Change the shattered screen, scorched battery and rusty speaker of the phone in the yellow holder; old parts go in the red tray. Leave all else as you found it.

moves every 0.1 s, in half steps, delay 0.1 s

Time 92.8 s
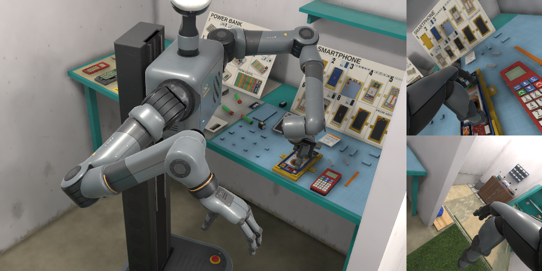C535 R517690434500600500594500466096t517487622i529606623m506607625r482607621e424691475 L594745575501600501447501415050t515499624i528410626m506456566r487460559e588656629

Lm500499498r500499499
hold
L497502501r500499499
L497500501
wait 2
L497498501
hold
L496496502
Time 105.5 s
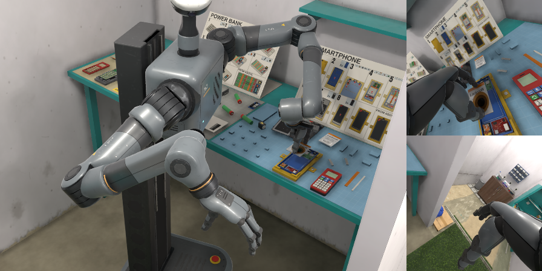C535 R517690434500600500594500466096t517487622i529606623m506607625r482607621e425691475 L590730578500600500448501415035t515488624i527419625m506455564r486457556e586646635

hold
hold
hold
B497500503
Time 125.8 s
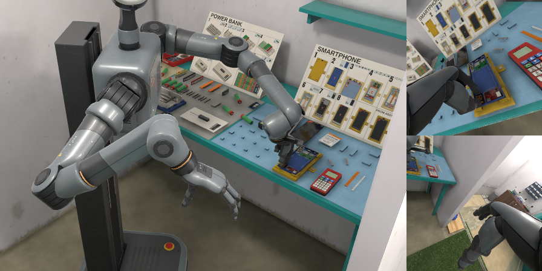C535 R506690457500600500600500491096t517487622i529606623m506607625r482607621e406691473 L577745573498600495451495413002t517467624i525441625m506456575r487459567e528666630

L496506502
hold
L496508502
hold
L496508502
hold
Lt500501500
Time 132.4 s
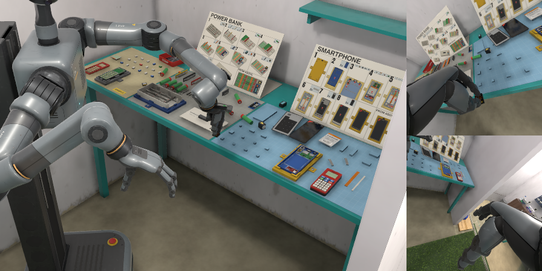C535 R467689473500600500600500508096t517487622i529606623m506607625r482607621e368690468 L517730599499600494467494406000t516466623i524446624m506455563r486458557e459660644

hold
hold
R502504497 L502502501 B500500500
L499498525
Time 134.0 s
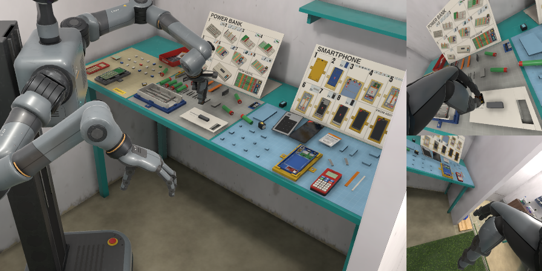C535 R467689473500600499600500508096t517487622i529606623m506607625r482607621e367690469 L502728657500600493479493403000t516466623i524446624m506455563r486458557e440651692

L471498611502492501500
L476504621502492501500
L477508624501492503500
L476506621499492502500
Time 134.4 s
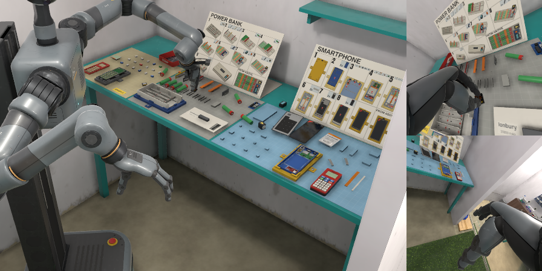C535 R465690470501600501600499508096t517487622i529606623m506607625r482607621e367691469 L495727680500600494484494402000t516466623i524446624m506455563r486458557e424648704

L475504616500492500500
L473498612503492499500
L470498613502492501500
L471500615500492500500
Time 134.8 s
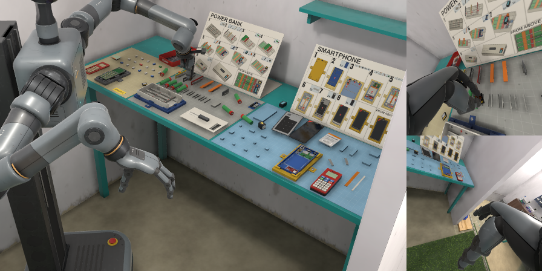C535 R466690472500600500600500508096t517487622i529606623m506607625r482607621e367691469 L489728707500600494490494401000t516466623i524446624m506455563r486458557e409646711

L473502619500492500500
L475502620500492500500
L474502617500492500500
L473502615500492500500
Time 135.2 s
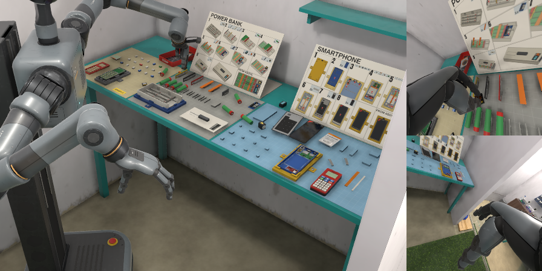C535 R466690471500600500600499508096t517487622i529606623m506607625r482607621e367691469 L483727733500600494495494400000t516466623i524446624m506455563r486458557e399645713

L472500614502492501500
L474500610503492499500
L474502606501494498500
L475502599500494500500e519514500
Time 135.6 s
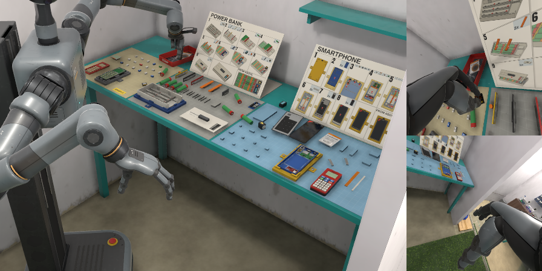C535 R466690471501600500600499508096t517487622i529606623m506607625r482607621e367691469 L476727758500600494501494400000t516466623i524446624m506455563r486458557e395646714

L478502587500494500500
L488512558501496498500
L490526529
L496520507
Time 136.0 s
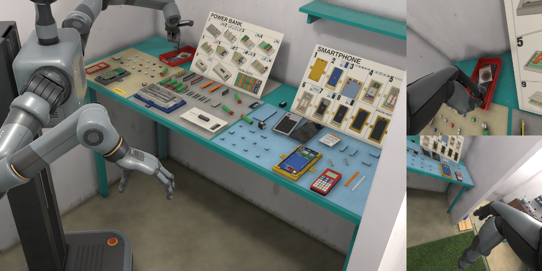C535 R466690471501600500600499508096t517487622i529606623m506607625r482607621e367691469 L471729779500600494505494400000t516466623i524446624m506455563r486458557e398648714

hold
L500502493
hold
hold
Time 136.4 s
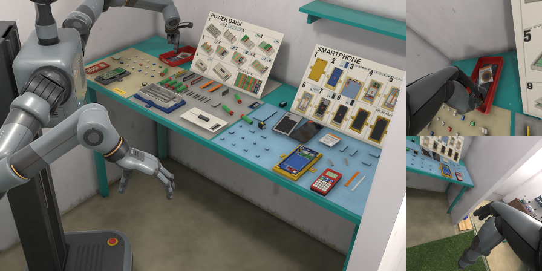C535 R466690471500600500600500508096t517487622i529606623m506607625r482607621e367691469 L471731780500600494505494400000t516466623i524446624m506455563r486458557e398649714

hold
hold
L491510515500498500500
L483524536
L475542550499498502500
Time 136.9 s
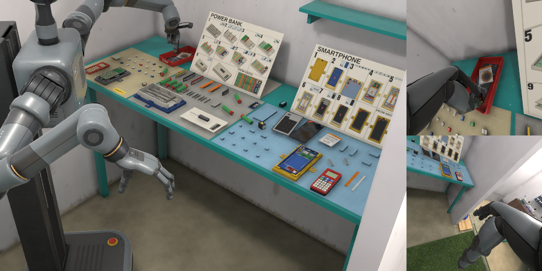C535 R466690471500600500600500508096t517487622i529606623m506607625r482607621e367691469 L471732781500600494506494400000t516466623i524446624m506455563r486458557e399649714

L474556552
L480558533500498500500
L490550505
L496530491
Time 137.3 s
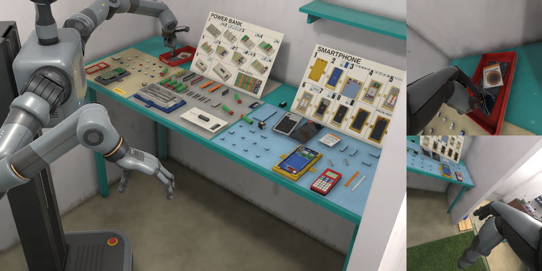C535 R466690471501600500600499508096t517487622i529606623m506607625r482607621e367691469 L466742792500600493507493400000t516466623i524446624m506455563r486458557e404657714

L497514489
hold
L499506490
hold
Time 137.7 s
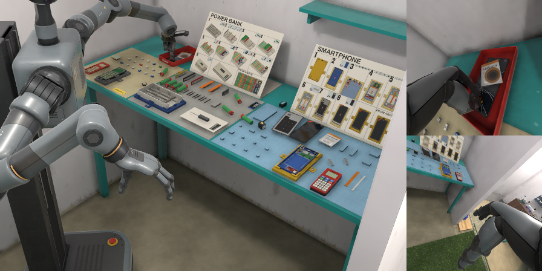C535 R465690471501600500600499508096t517487622i529606623m506607625r482607621e367691469 L466746792500600494507494400000t516466623i524446624m506455563r486458557e405660714

hold
L497496489500500500500
hold
hold
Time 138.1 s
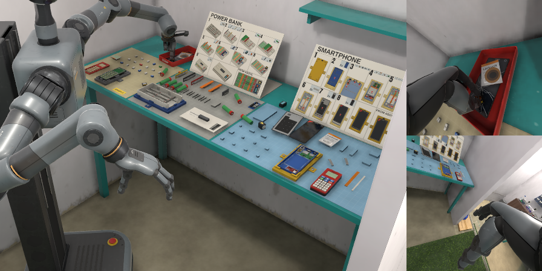C535 R466690471500600500600499508096t517487622i529606623m506607625r482607621e367691469 L465746792501600494507494400000t516466623i524446624m506455563r486458557e404659714

hold
L499496490
hold
Lt502485495i499512495m500500502r500500501
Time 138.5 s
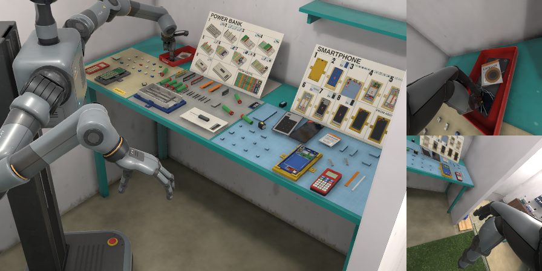C535 R466690471500600500600500508096t517487622i529606623m506607625r482607621e367691469 L465746792501600494507494400000t516466623i524446624m506455563r486458557e404659714

Lt502493498i500503498m500501505r500501504
Lt501502500i501494501m500500508r500502508
Lt501504500i501492501m500502508r500502508
Lt500506500i501492501m500500507
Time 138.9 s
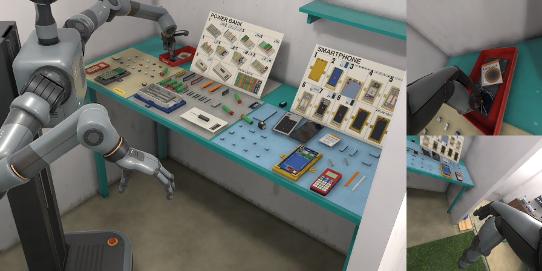C535 R466690471500600500600500508096t517487622i529606623m506607625r482607621e367691469 L465746792501600494507494400000t517465623i524444624m506456568r487459561e404659714

Lt499504500i500496500m500500504
Lt500501500i500499500r500500501
hold
L499500490
L501500491499500502500
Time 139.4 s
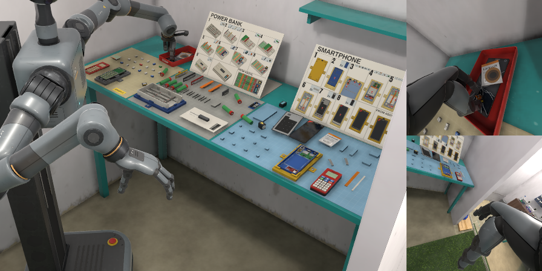C535 R466690471500600500600500508096t517487622i529606623m506607625r482607621e367691469 L465746792501600494507494400007t517470623i525437625m506456575r487460567e404659714

L501494491
L500486493
L498474492
L499462490
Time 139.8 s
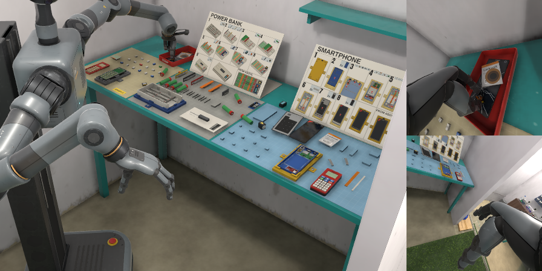C535 R466690471500600500600500508096t517487622i529606623m506607625r482607621e367691469 L466744792500600494507494400007t517470623i525437625m506456575r487460567e405659714

L498468492
hold
L498498492
L500500493
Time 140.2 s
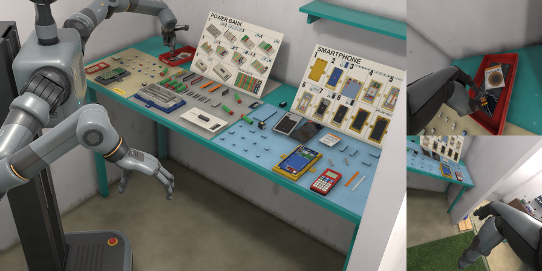C535 R466690471501600500600499508096t517487622i529606623m506607625r482607621e367691469 L466739792500600494507494400007t517470623i525437625m506456575r487460567e403656714

Lt500501500
L497486489t500499500i500501500
L494468483t500495499i499506498m500500499r500500499
L483466462500494500500t500499500i500502500m500500501r500499500
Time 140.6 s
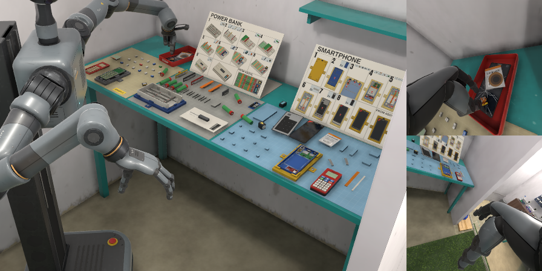C535 R466690471500600500600500508096t517487622i529606623m506607625r482607621e367691469 L465737792500600494507494400006t517469623i525438625m506456575r487460567e402655714

L468478429500488500500t500498500i500503500m500500499
L455492408502484501500t501492498i500508498m500500497r500500498
L449498395500480500500t500499500i500501500m500501500r500501500
L447502389499480502500t499502501i500496501m500500501
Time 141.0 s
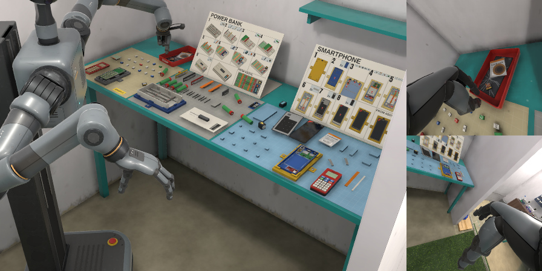C535 R466690471500600500600500508096t517487622i529606623m506607625r482607621e367691469 L459733778501600495516495401000t518463622i524445623m506456573r487459565e391646715

L447504389498480503500t499505502m500500502
L447504389498480503500
L447502389499480502500
L447502389499480502500
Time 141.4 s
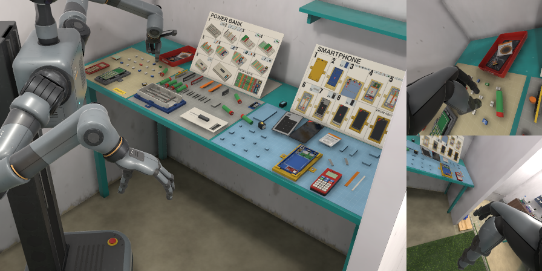C535 R466690471500600500600500508096t517487622i529606623m506607625r482607621e367691469 L448733755502600496530496405004t516468624i525439625m506456575r487460566e379640713

L449504390499480502500
L451512399498482503500
L457522412498484503500
L472532434499488502500
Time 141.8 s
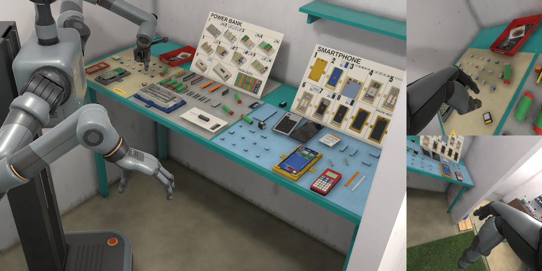C535 R466690471500600500600500508096t517487622i529606623m506607625r482607621e367691469 L437734733503600497543496410004t516468624i525439625m506456575r487460566e373637711

L487540467
L496534488497498501500
L500516496
L500504496
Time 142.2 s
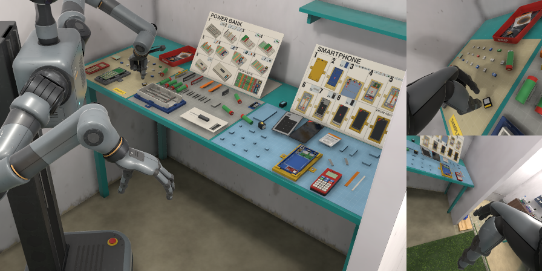C535 R466690471500600500600500508096t517487622i529606623m506607625r482607621e367691469 L434741727503600496547496412004t516468624i525439625m506456575r487460566e375638712

hold
hold
hold
hold
hold
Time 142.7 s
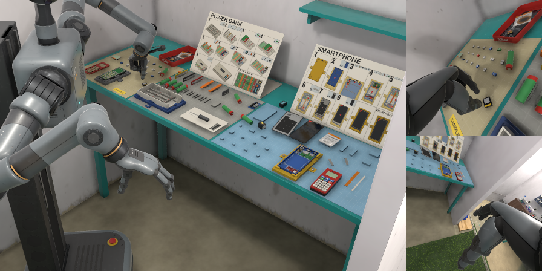C535 R466690471500600500600499508096t517487622i529606623m506607625r482607621e367691469 L434741727503600496547495412004t516468624i525439625m506456575r487460566e375638712

hold
L503500495
L504500493
hold
hold
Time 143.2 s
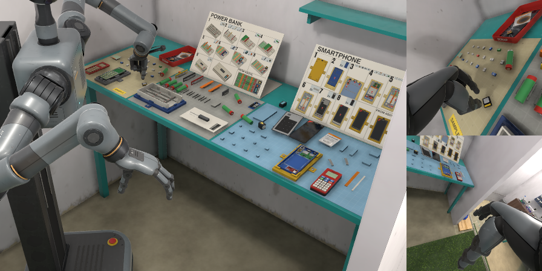C535 R466690471500600500600499508096t517487622i529606623m506607625r482607621e367691469 L435741727503600496547495412004t516468624i525439625m506456575r487460566e375638712

hold
L503512495
L508520495501500503500
L510524495501502503500
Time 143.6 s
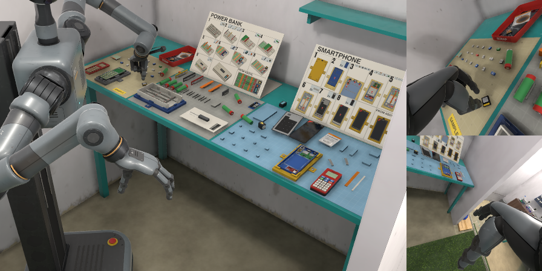C535 R465690471501600500600499508096t517487622i529606623m506607625r482607621e367691469 L435742727502600496547495412004t516468624i525439625m506456575r487460566e376639712

L509524493
L505520496
L502518497
L500514496
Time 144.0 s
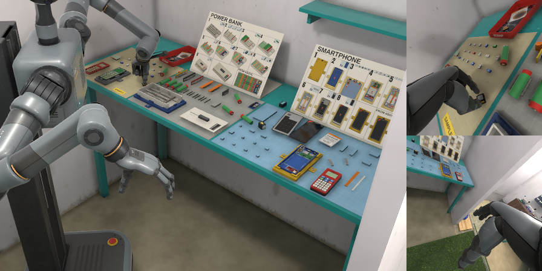C535 R466690471500600500600500508096t517487622i529606623m506607625r482607621e367691469 L436747726501600496546496411004t516468624i525439625m506456575r487460566e381641713

L500512496
L501510498
L501508498
hold
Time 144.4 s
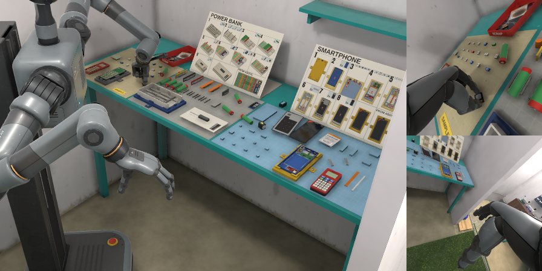C535 R466690471500600500600499508096t517487622i529606623m506607625r482607621e367691469 L437749726502600496546496411004t516468624i525439625m506456575r487460566e382642714

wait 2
Lt501495499
Lt501493500
hold
Lt500494500
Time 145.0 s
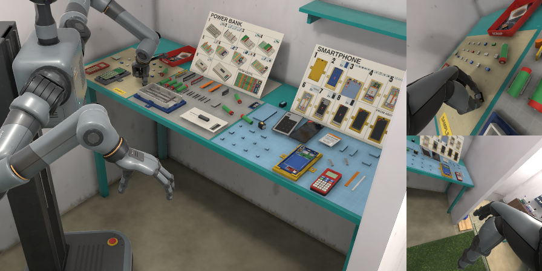C535 R466690471501600500600499508096t517487622i529606623m506607625r482607621e367691469 L437749726502600496546496411003t516467624i525439625m506456575r487460566e382642714

Lt500492499
Lt501494498i500504499
Lt501490497i499509498m500500497r500499498
Lt502490497i499510497r500500497
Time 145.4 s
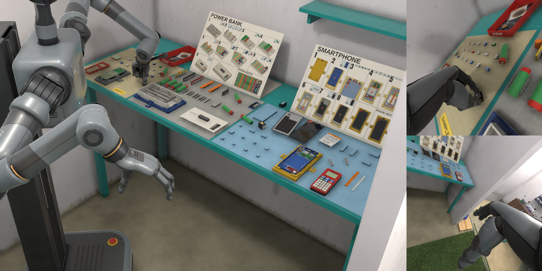C535 R466690471501600500600499508096t517487622i529606623m506607625r482607621e367691469 L437748726502600496546496411000t516463624i525438625m506456575r487460566e382642714

Li499510497m500500497r500500497
Lt502490497i499509497m500500497r500500497
Lt502489496i499509497m500500497r500500497
Lm500500497r500500497
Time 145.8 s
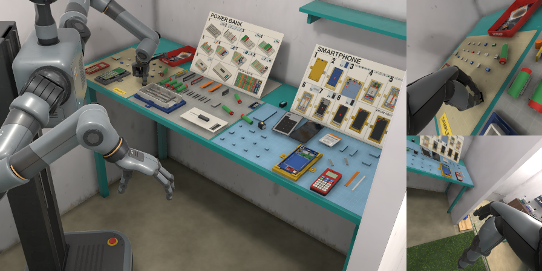C535 R466690471501600500600499508096t517487622i529606623m506607625r482607621e367691469 L437748727502600497546496411000t516461624i525442624m506456571r487460563e381642714

L500504496
L500502496m500500497r500499497
hold
L499500497m500500497r500499498
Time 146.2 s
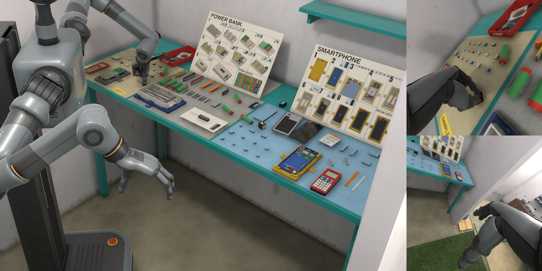C535 R466690471500600500600499508096t517487622i529606623m506607625r482607621e367691469 L437748726502600497546496411000t516461624i525441625m506456568r487460559e381642713

L499498497
L500494496
L500490496m500499498r500499499
L502482497
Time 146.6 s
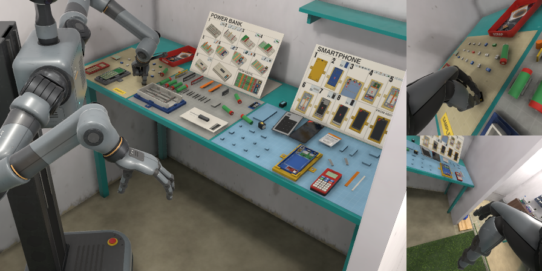C535 R466690471500600500600500508096t517487622i529606623m506607625r482607621e367691469 L436747726502600496546496411000t516461623i525441625m506456565r487459557e381642713

L502476497
L500468496
L500466496
L502476497
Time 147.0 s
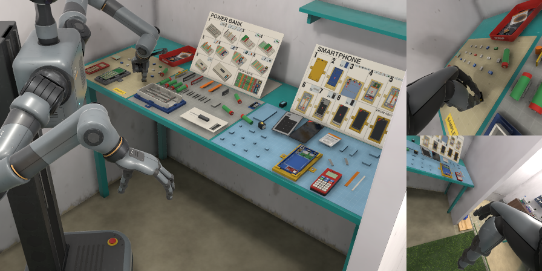C535 R466690471500600500600500508096t517487622i529606623m506607625r482607621e367691469 L436742726502600496546496411000t516461623i525441625m506455563r486458557e378639712

hold
hold
hold
hold
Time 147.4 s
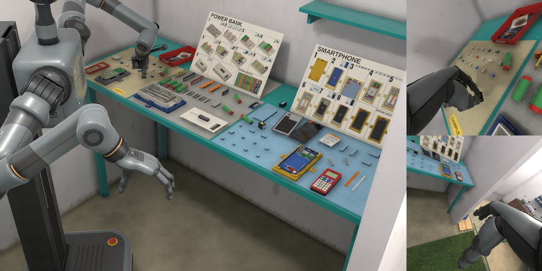C535 R466690471500600500600500508096t517487622i529606623m506607625r482607621e367691469 L437739726502600496546496411000t516461623i525441625m506455563r486458557e376638712

hold
hold
L499480497
L504456493500502500500e474494494
L523446477500506500500
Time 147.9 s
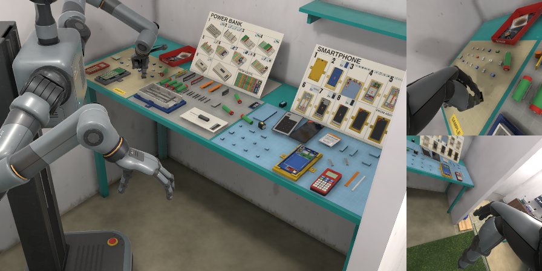C535 R466690471500600500600500508096t517487622i529606623m506607625r482607621e367691469 L436736727501600496546496411000t516461623i525441625m506455563r486458557e374637711

L547450456500510500500
L566472432500514500500
L578492416500518500500
L577502406500520500500
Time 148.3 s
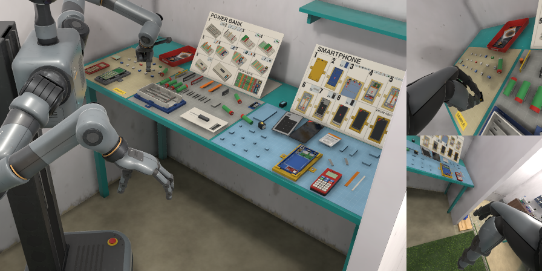C535 R465690471501600500600499508096t517487622i529606623m506607625r482607621e367691469 L445727718502600496539496408000t516461623i525441625m506455563r486458557e378639712

L571502400500518500500
L562502397500518500500
L554502390500518500500
L547502386500520500500e576516485
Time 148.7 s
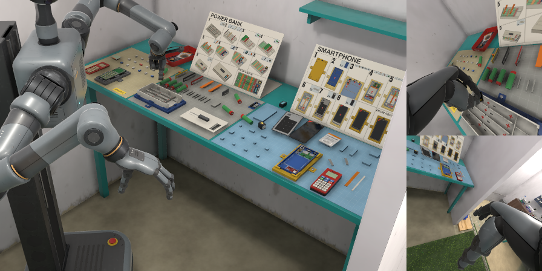C535 R466690471500600500600500508096t517487622i529606623m506607625r482607621e367691469 L460727698501600496526496404000t516461623i525441625m506455563r486458557e397645713

L541502385500520500500
L532502384500520500500
L523504383500520500500
L516502391500520500500
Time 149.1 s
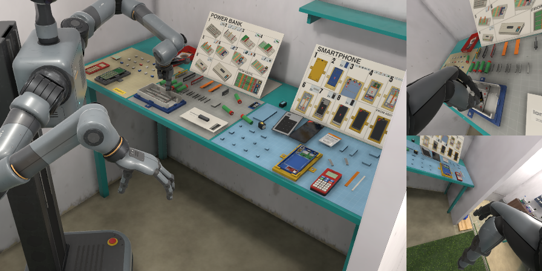C535 R466690471500600500600500508096t517487622i529606623m506607625r482607621e367691469 L469727674500600497511497401000t516461623i525441625m506455563r486458557e418650708

L510502401500518500500
L505502421498514499500
L502502445498510499500e512490488
L503502472
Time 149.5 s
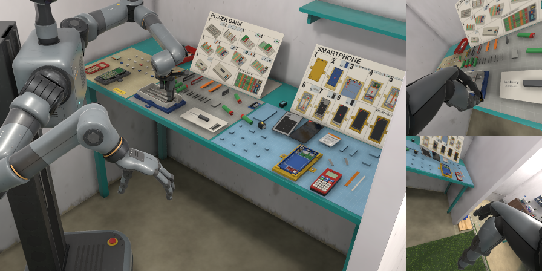C535 R466690471500600500600500508096t517487622i529606623m506607625r482607621e367691469 L471727653500600497498497400000t516461623i525441625m506455563r486458557e433654699

L502502489
hold
hold
hold
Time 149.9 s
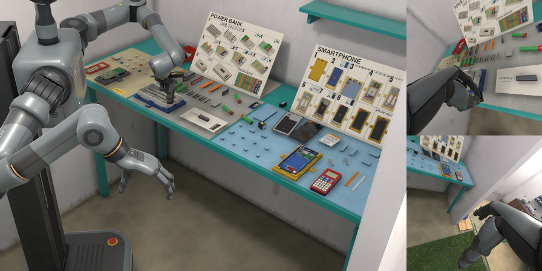C535 R466690471500600500600500508096t517487622i529606623m506607625r482607621e367691469 L472727650500600497496497400000t516461623i525441625m506455563r486458557e435653696

hold
hold
L502504497
hold
hold
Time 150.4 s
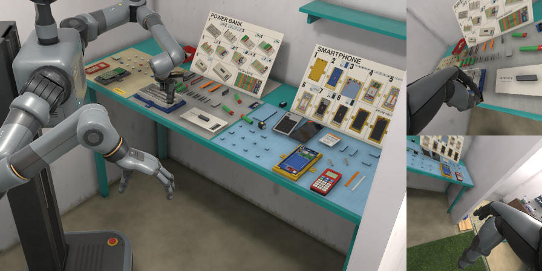C535 R466690471500600500600499508096t517487622i529606623m506607625r482607621e367691469 L472727650500600496496496400000t516461623i525441625m506455563r486458557e435653696

hold
B502500499
B509500495
B518500489
B528500483
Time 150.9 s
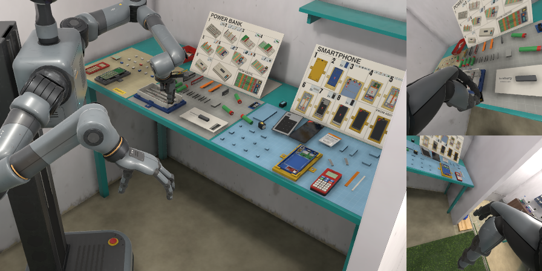C535 R466689471501600500600499507096t517487622i529606623m506607625r482607621e369691469 L474727649501600496495497400000t516461623i525441625m506455563r486458557e441653696

B537499478
R512504503 B545499473
B552498469
B558498467
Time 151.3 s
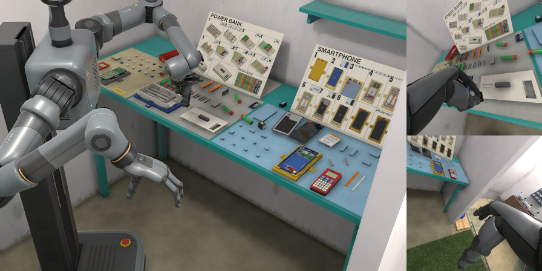C535 R473690464501600501600499501096t517487622i529606623m506607625r482607621e376690470 L491726642501600497490497401000t516461623i525441625m506455563r486458557e458653694

B563498464
L511508504 B567498463
B571498465
B570498462
